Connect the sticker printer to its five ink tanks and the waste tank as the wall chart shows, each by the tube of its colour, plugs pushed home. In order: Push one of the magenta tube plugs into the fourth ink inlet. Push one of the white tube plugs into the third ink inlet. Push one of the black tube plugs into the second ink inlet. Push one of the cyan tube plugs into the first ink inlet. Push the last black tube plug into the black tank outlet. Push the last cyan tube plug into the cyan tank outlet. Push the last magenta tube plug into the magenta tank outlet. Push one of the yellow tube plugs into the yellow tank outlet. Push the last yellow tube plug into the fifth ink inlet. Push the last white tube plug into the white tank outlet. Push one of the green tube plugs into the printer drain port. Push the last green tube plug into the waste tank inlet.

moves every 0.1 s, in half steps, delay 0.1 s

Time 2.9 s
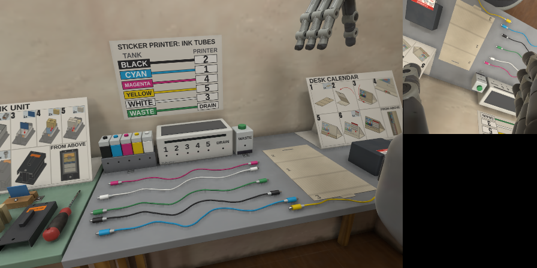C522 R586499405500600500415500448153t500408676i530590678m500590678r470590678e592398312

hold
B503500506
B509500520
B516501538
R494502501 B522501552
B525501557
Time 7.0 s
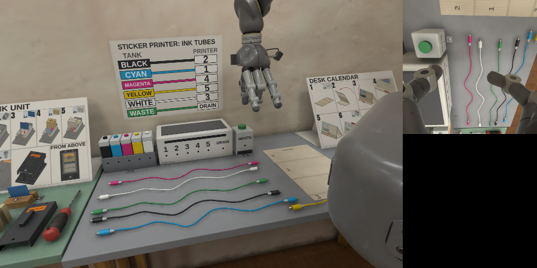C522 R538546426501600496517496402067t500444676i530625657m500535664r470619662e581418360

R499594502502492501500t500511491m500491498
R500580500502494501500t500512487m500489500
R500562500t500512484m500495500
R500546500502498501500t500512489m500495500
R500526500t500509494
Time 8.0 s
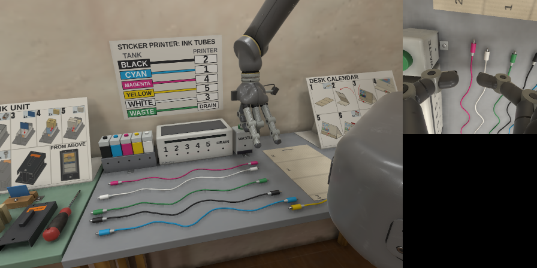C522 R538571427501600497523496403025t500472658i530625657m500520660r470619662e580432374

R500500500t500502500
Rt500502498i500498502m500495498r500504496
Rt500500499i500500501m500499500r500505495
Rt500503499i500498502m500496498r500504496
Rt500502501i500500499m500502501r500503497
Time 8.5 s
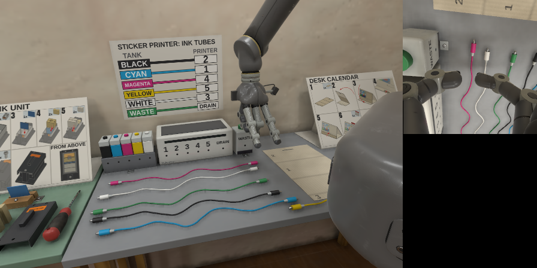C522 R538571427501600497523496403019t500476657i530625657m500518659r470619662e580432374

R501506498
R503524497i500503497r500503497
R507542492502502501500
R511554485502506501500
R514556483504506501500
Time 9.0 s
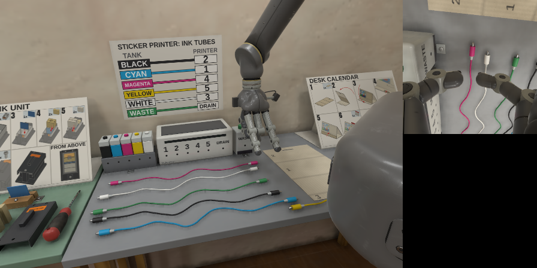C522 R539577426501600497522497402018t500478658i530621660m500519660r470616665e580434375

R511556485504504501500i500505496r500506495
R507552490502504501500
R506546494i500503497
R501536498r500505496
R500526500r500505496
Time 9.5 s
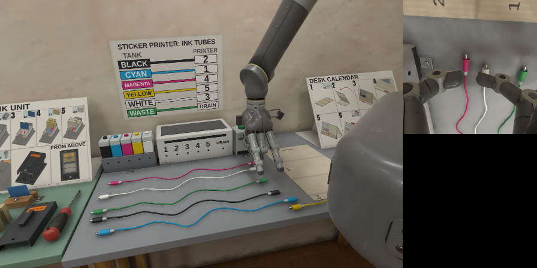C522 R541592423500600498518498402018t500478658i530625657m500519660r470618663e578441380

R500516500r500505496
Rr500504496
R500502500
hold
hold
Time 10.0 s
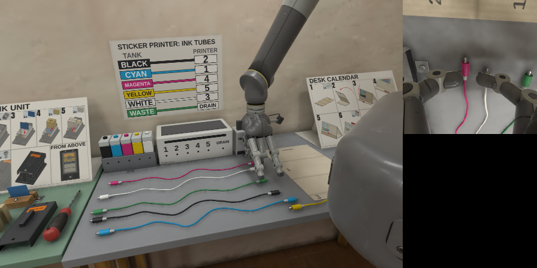C522 R541595423500600499518499402018t500478658i530625656m500519660r470624658e577444382

R501504503500508500500t500498500m500503500
R503508503500516500500
R505508504498520499500
R505508504498520499500
R505506504498518499500
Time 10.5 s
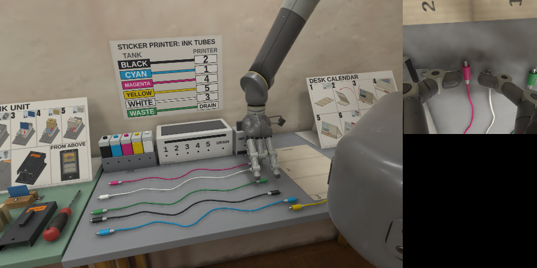C522 R542596423500600498507498400023t500476658i530625656m500522660r470624657e577445382

R503506503498516499500
R501510503500512500500
R500514500500506500500t500505500m500496500
R500510500t500506500m500495500
hold
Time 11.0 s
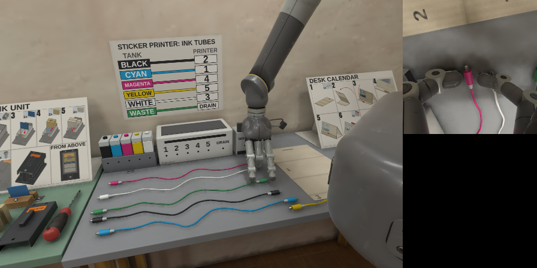C522 R542599424500600497495497400018t500478658i530625656m500519659r470624657e576447383

R502506501t500504499m500497501
Rt500503500m500497502
Rt500503500m500497502
Rt500504500m500497502
Rt500501500m500500501
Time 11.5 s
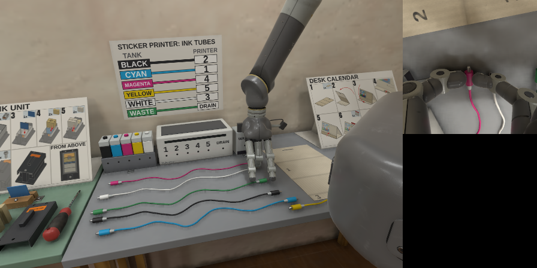C522 R543599424500600496495496400007t500483658i530625656m500513659r470624657e577447384

Rt500504496i500497503m500493496r500497503
Rt500509493i500493506m500485490r500493506
Rt500514490i500493506m500478485r500493506
Ri500492506m500479486r500492506
Rt500515490i500492506m500478486r500492506
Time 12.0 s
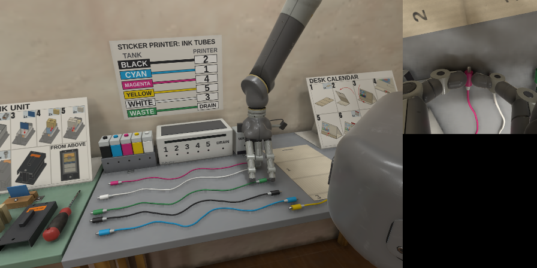C522 R543599424500600496495496400006t500483658i530619662m500512659r470619662e577447384

Rt500516490i500492506r500492506
Ri500492505r500492505
Ri500492505r500492505
Ri500492505r500492505
Ri500492505r500492505
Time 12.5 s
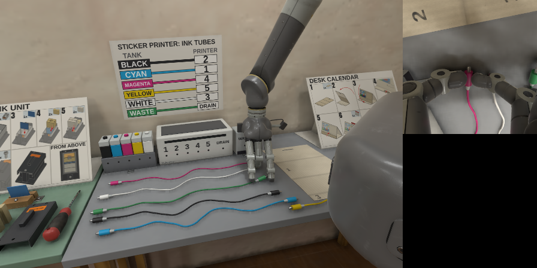C522 R543599424500600496496496400005t500484659i530607670m500512659r470612667e577448384

Ri500492505r500492505
hold
Ri500494503m500477486r500492505
hold
R501498504
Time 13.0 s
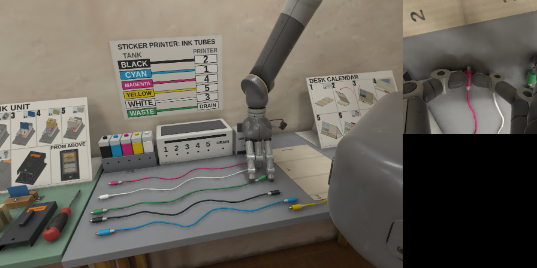C522 R543599424500600495495495400005t500484659i530604672m500512659r470610668e577448384

R503484505t500517490i500494503r500492505
R514474502t500517489i500494503r500492505
R537474501504498499500t500516490i500495502m500478487r500492504
R563482501t500513492i500495502m500482490r500493503
R584488501t500509495i500495502m500488494r500494503
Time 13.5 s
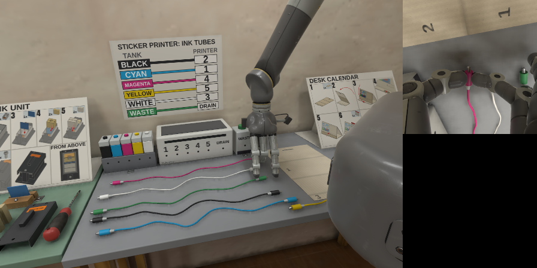C522 R548594424500600497496497400005t500484659i530596676m500512660r470600674e579444381

R597494499r500495502
R602498501t500509494i500499500m500487493
R604500502t500511493i500501500m500484491r500498500
R602504501t500512492i500502499m500482489
R592510502500498500500t500514491m500480487r500501500
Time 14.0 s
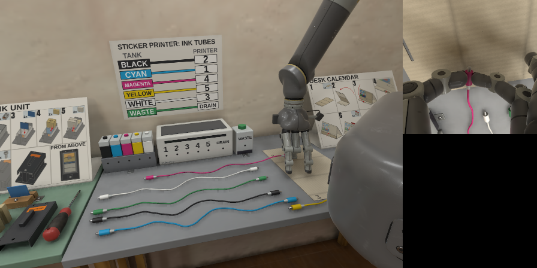C522 R576593425500600497496497400005t500484659i530594677m500512660r470593677e596442377

R575516501t500515490m500478485
R552522500t500517489m500476484r500501500
R532524500t500516490m500477485
R515518500t500509495m500487493
R507514498t500501499m500498499
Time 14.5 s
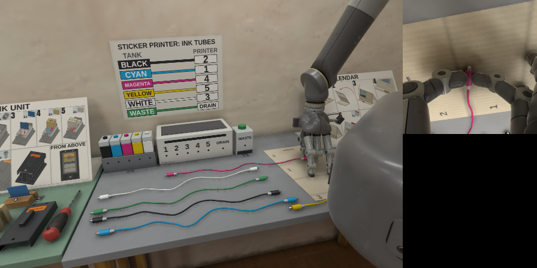C522 R591597425500600497497497400005t500484659i530596675m500512660r470597675e607446375

R503512499t500498500m500501500
Rt500497500m500503500
R503510499t500495500m500504500
Rt500493500i500504498m500508500r500504498
Rt500493499i500514492m500508500r500508496
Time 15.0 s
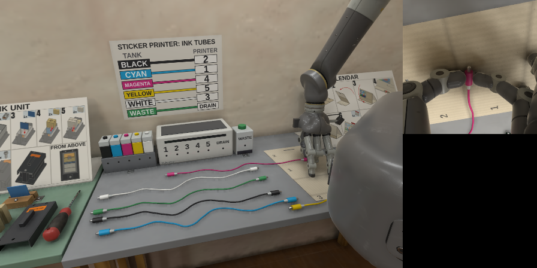C522 R591598425500600494497494400011t500481659i530597675m500515661r470597675e608448375

Ri500524485r500517490
Rr500519488
Rt500499499i500515489r500519486
Rr500515487
Rr500506494
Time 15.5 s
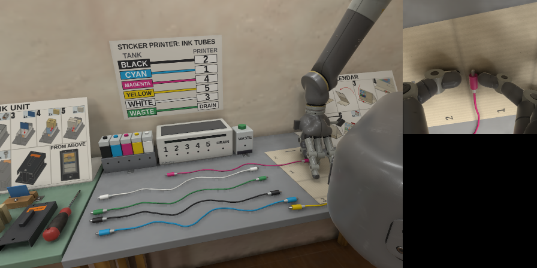C522 R591599425500600497497497400024t500476658i530622659m500522661r470622660e607447375

Rr500501499
R500498500t500503500m500498499
R498484499t500502499i500499500m500496498r500502498
R496464499t500501500i500501499m500498499
R477450495498498499500t500501500i500500501m500496499
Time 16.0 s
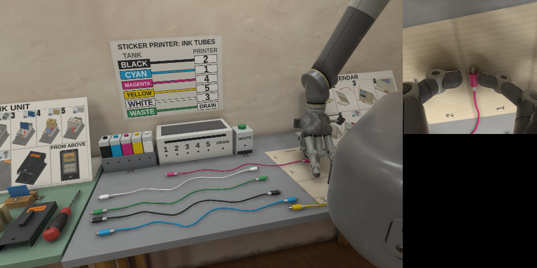C522 R591597425500600498497498400020t500477657i530623658m500520659r470622660e607446375

R452448493498496499500t500500501i500501499m500500501r500503497
R423454490500496500500t500501500i500499501m500497500r500503497
R404462486500496500500t500501500i500500499m500501501r500505496
R390470482498496499500i500503497
R382478481498496499500i500505496
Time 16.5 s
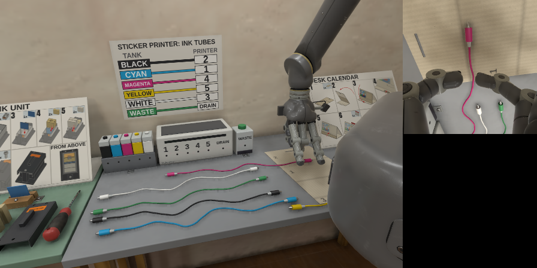C522 R573584422500600498501498400017t500478658i530621660m500518660r470622659e598435372

R380486481500496500500i500503497r500501499
R380490481499496502500i500504496
R380494481499496502500i500501499
R378498482500496500500i500501499
R378500482500496500500
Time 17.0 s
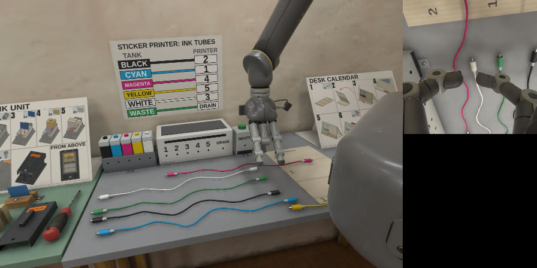C522 R540581417500600497504497400018t500478658i530625657m500519660r470625657e580432374

R378500480499496502500
R380500481499496502500
R380498483500496500500
R378500480500496500500
R378500480500496500500
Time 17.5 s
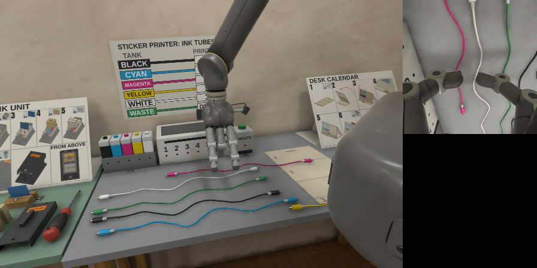C522 R506581411501600497508497400018t500478658i530625657m500519660r470625657e559435376

R384500482500496500500
R390500482500494500500
R404500484
R418500487499496502500
R436500490
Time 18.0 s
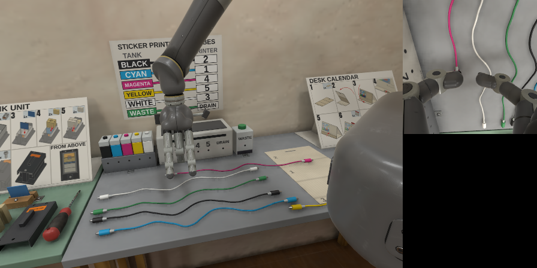C522 R476581406501600496511496401018t500478658i530625657m500519660r470625657e540443376

R454500494501498503500
R474500496502498501500
hold
hold
hold
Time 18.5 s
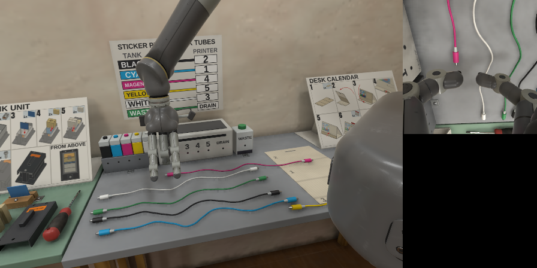C522 R468581405501600496513496401018t500478658i530625657m500519660r470625657e533446375

R506520506499506502500t500498500m500503500
R513542512502512501500t500496500m500505500
R521554521504518501500m500504500
R522554524504520501500
R518550516502514501500
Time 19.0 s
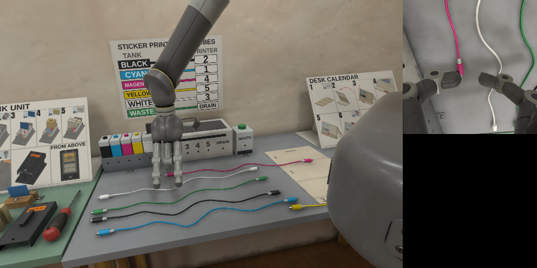C522 R471590408500600498503498400025t500475658i530625657m500523660r470625657e533450377

R508546507502508501500
R503536503
R500524500t500506500m500496500
R500514500t500507500m500495500
R500508500m500495500
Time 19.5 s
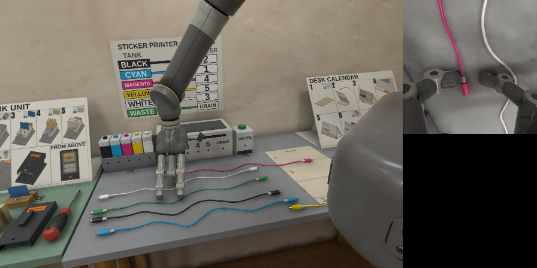C522 R473600410500600499497499400023t500476657i530625657m500522660r470625657e531457379

Rm500495500
Rm500495500
Rt500502500
Rt500503501m500496501
Rm500496501
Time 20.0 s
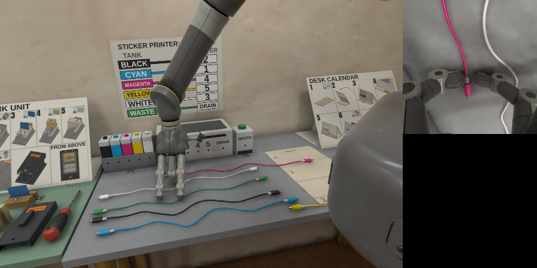C522 R473600410500600499497499400011t500481657i530625657m500515660r470625657e531457379

Rt500503501m500496501
Rt500504500m500495500
Rt500504500m500495500
Rt500504500m500495500
Rt500502498i500498502m500495497r500499501
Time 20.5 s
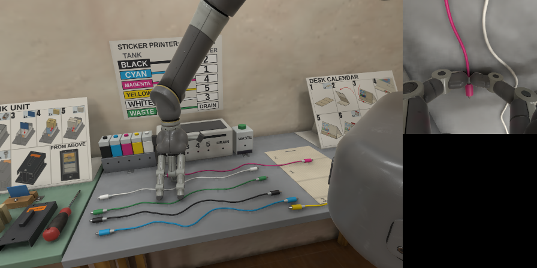C522 R473600410500600499497499400002t500485658i530625657m500510660r470625657e531457379

Rt500508495i500494505m500486491r500495504
Rt500514492i500493506m500478485r500493506
Rt500514492i500493506m500477485r500493506
Rt500512494i500493506m500481489r500492506
Rt500509495i500492506m500485492r500492506
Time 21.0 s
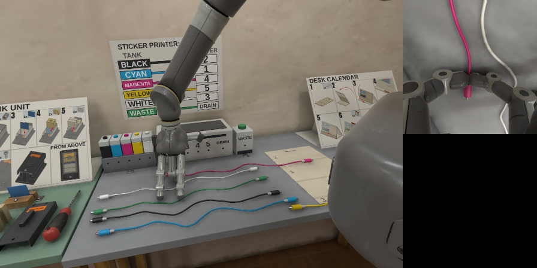C522 R473600410500600498497498400000t500487657i530623659m500507658r470619662e531458379

Rt500508496m500488494r500492506
Rt500506497i500492506m500492496r500493505
Rt500503498i500492506m500495498r500495503
Rt500503499i500493505m500496499r500499501
R502498501
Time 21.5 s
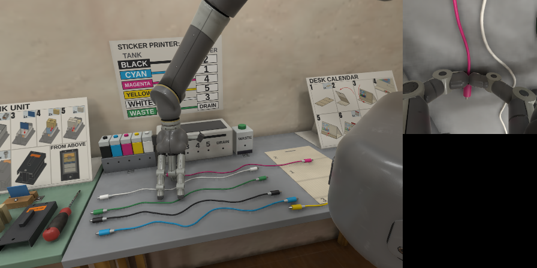C522 R472600410499600497497497400000t500486658i530620661m500507659r470615665e531458380

R502486501502502501500i500495504m500496498
R504472499502510501500i500497503r500504497
R509458497499520502500m500495497
R516458495494530505500
R525464493492538506500i500498501r500501499
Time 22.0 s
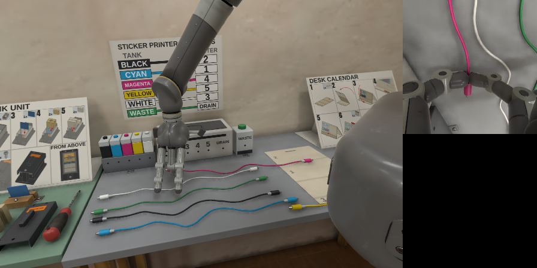C522 R474593409498600497486497401000t500486658i530616664m500507660r470618663e533453379

R533474494489546507500
R538482493489552509500
R544492495490556512500i500501500
R547498498492556512500i500501499r500503497
R546502500491556514500i500501499r500504497
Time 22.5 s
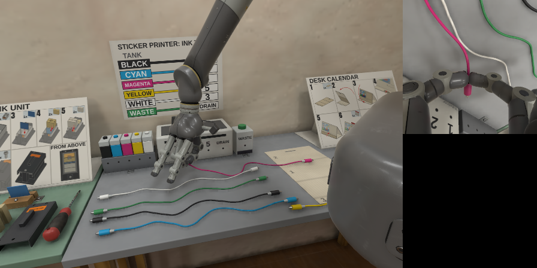C522 R484588408486599492443485419000t500486658i530615665m500507660r470616665e545445379

R543502503493556515500i500502499
R539504510496552513500i500502499
R534508517498548512500
R524512522500544513500i500500499
R517514526501536511500i500501499r500501499
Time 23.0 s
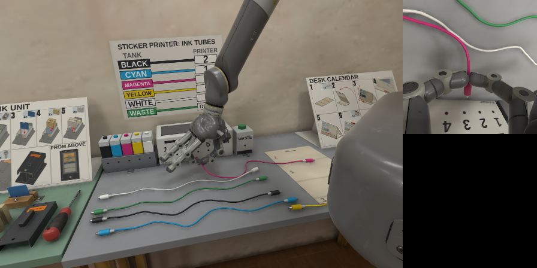C522 R494589411471596499413474458000t500486658i530616664m500507660r470619662e558441380

R509512530500528506500i500500499
R501512530501520504500
R498508520501510504500
R500504506
hold
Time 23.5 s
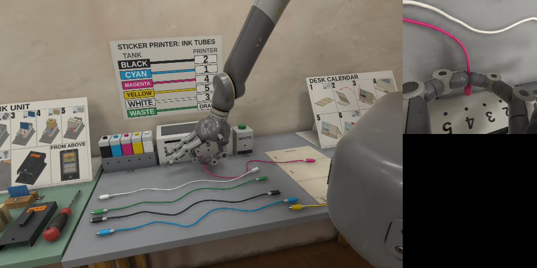C522 R495592418466594505408468476000t500486658i530616663m500507660r470617664e562444382

Ri500499501r500502498
Ri500498502
Rr500501499
R498500506500502500500i500497502
R495500515501502498500
